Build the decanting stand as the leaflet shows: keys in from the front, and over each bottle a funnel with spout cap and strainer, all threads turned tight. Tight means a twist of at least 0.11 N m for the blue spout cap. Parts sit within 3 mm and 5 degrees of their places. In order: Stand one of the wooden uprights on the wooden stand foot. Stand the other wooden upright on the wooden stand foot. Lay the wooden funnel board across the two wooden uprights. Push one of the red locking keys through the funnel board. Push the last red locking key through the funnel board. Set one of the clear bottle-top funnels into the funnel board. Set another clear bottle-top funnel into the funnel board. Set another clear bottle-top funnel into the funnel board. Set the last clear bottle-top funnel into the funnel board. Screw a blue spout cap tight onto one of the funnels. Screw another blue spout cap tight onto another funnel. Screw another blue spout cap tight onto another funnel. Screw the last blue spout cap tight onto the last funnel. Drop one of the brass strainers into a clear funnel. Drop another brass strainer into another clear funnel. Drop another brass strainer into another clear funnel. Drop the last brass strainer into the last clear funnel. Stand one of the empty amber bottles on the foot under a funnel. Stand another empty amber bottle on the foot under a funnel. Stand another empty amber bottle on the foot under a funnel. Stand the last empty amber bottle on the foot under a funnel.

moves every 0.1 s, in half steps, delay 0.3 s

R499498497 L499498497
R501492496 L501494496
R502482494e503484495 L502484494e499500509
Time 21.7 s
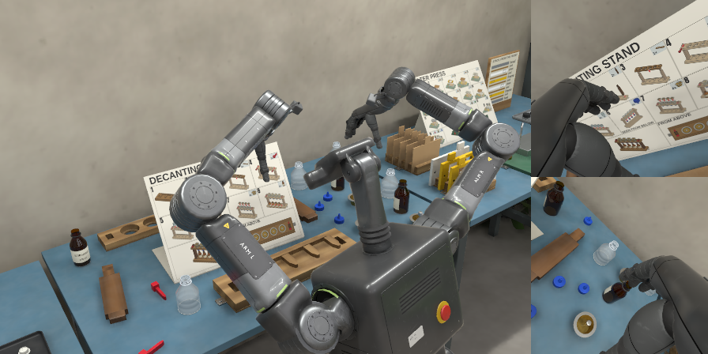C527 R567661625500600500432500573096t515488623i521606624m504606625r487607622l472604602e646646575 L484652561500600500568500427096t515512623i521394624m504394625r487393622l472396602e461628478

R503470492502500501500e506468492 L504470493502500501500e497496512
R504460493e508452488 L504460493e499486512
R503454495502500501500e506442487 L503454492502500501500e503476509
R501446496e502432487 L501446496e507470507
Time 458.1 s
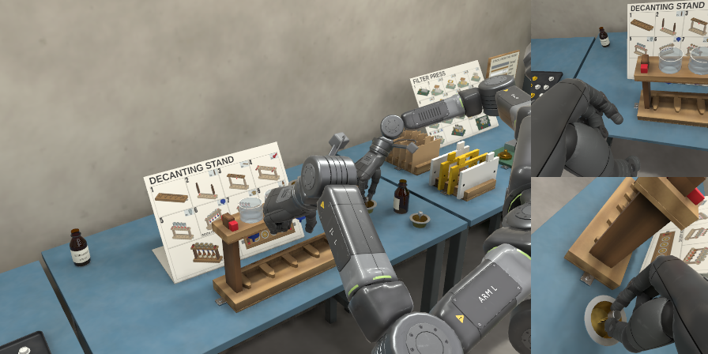C527 R567694601500600500417500445000t515535624i516557626m506544567r491540559l479540554e658624611 L508639474519590538590500456026t515482624i515425626m506457574r490459566l478461559e543630376

R499388498m500501498r500501499
R499390498
R499388498500500500500
R489394487r500501499l500501500
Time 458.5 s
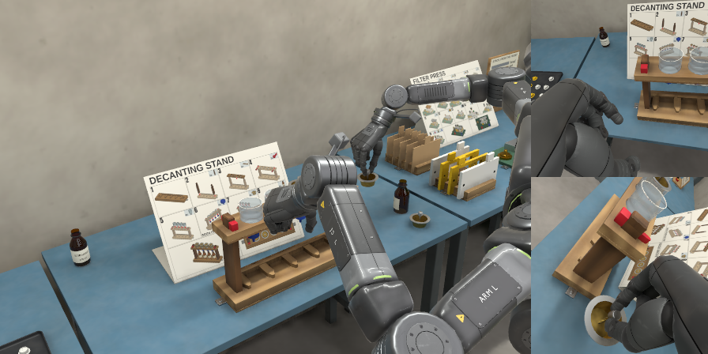C527 R567672601500600500417500445001t515535624i516557626m506544564r490541557l478541552e662618611 L508639474519590538590500456026t515482624i515425626m506457574r490459566l478461559e543629376

R471404474e466466499
R450428453e445462498
R433454437e433462495
R423480426
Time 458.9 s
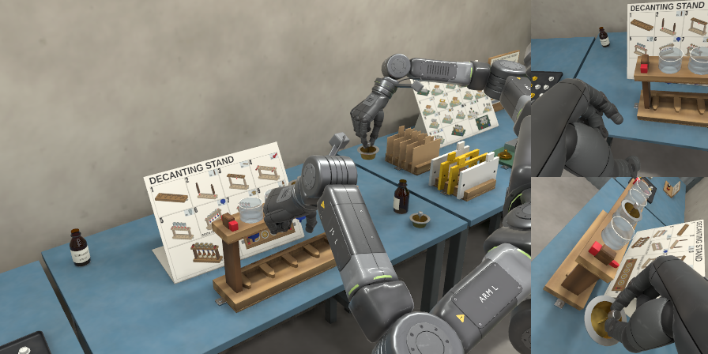C527 R565650599499600500417499445001t515535624i516557626m506545563r490542556l478541551e661614610 L509639474519591538590500456026t515482624i515425626m506457574r490459566l478461559e543630376

R418492425
R421498425
R421498425
R425502430e421482476
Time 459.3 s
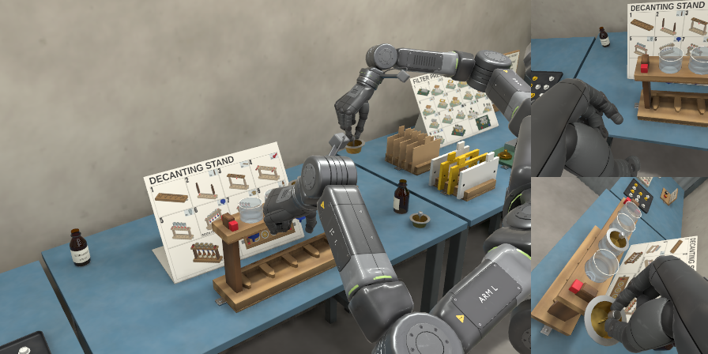C527 R551641586500600500417500444001t515535624i516557626m506545563r490542556l478542551e648606609 L508639474519591538590500456026t515482624i515425626m506457574r490459566l478461559e543630376

R431510434e427484474
R451520451
R477534476
R496532496
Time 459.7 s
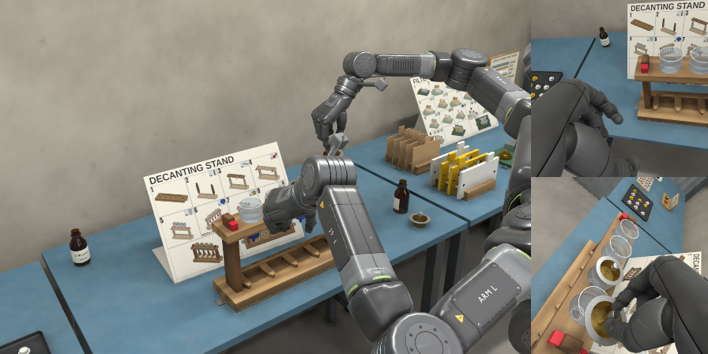C527 R535642572500600500417500444001t515535624i516557626m506545563r490542556l478542551e630603605 L508639474519590538590500456026t515482624i515425626m506457574r490459566l478461559e543629376

R505518502498500501500
hold
hold
hold
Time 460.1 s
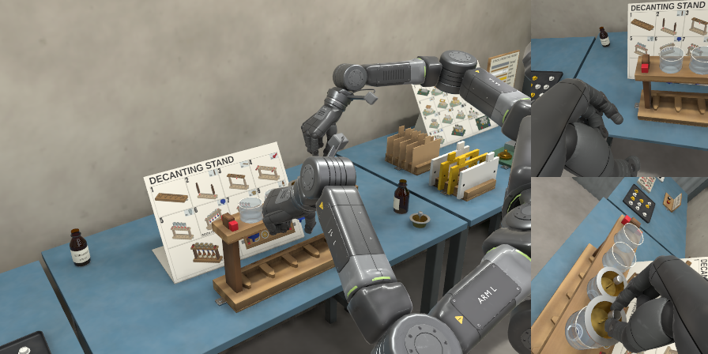C527 R530648566500600500417500445001t515535624i516557626m506545563r490542556l478542551e623604603 L508639474519590538590500456026t515482624i515425626m506457574r490459566l478461559e543629376

hold
hold
R504498500t503514496r500501500
hold
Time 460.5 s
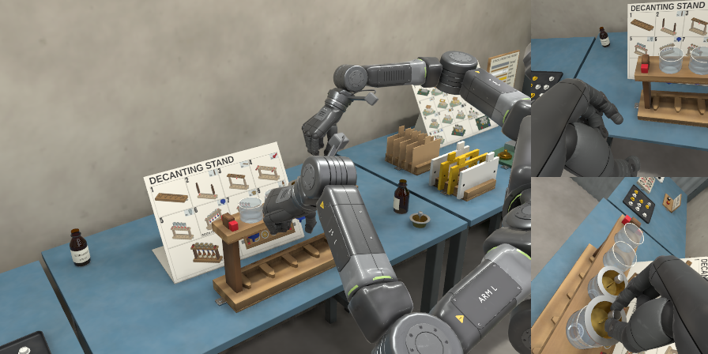C527 R530648567500600499417500444001t515535624i516557626m506545563r490542556l478542551e623604603 L508639474519590538590500456026t515482624i515425626m506457574r490459566l478461559e543629376

hold
hold
R504506503499500503500
R506516504498500505500
R506522504498500505500
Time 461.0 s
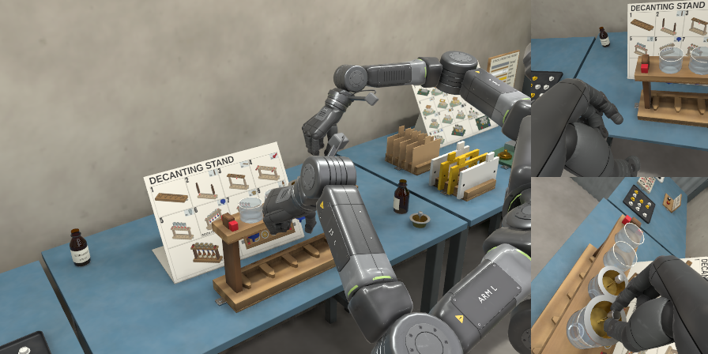C527 R530648567500600499417500444001t516535625i516557626m506545563r490543556l478542551e623605603 L508639474519590538590500456026t515482624i515425626m506457574r490459566l478461559e543629376

R504520503498500505500
R503520501
R503518501
R503510501
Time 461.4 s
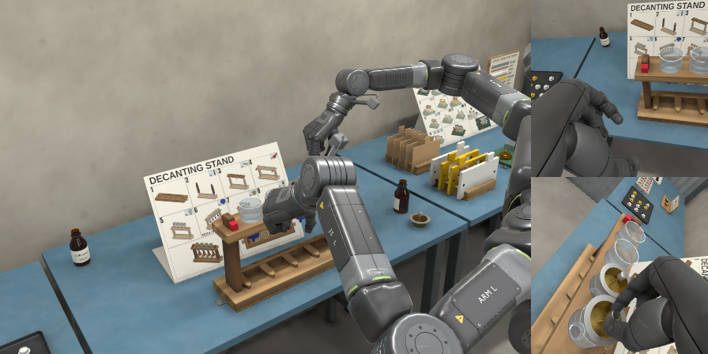C527 R530651567498600498417497445001t516535625i516557626m506545563r490543556l478542551e625607604 L508639474519590538590500456026t515482624i515425626m506457574r490459566l478461559e543630376

hold
hold
R504498498
Rt501511497i502488496
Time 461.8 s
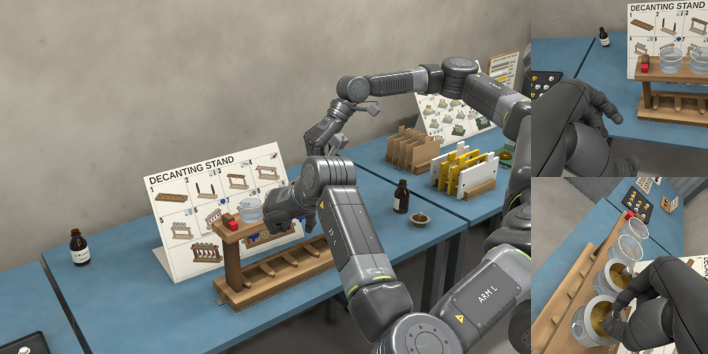C527 R530655567496600498417496445001t516535625i516557626m506545563r490543556l478542551e626609605 L508639474519590538590500456026t515482624i515425626m506457574r490459566l478461559e543630376

Rt500504499i500496499
Rt500499500i500501500
Rt500499500i500501500
Rt500498500i500502500
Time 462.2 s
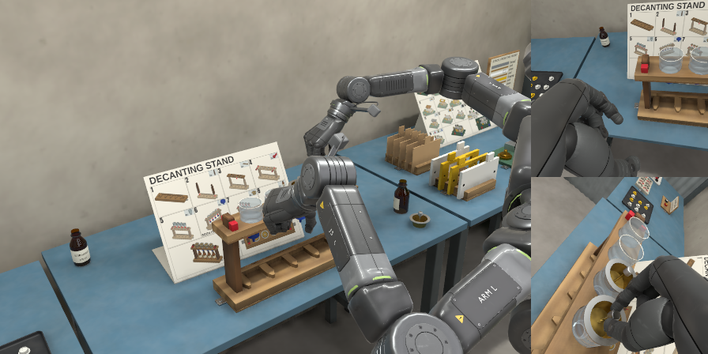C527 R531655567496600498417496445001t516535625i516557626m506545563r490543556l478542551e626609605 L508639474519590538590500456026t515482624i515425626m506457574r490459566l478461559e543629376

Rt501498500i500502500
Rt500495499i499506499m500500502r500499501l500499501
Rt500491499i499510499m500501504r500500503l500500503
Rt499493500i499508500m500500505r500499504l501498505
